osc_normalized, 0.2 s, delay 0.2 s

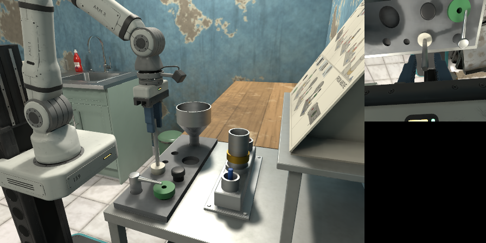R 447 19 169, 0 -1 -100, -1 -100 1, 32. Camera 774 -539 417, -37 86 -35, 92 38 -4

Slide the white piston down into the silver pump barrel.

[0.000, 0.000, -0.003, 0.000, 0.000, 0.007, 0.42]
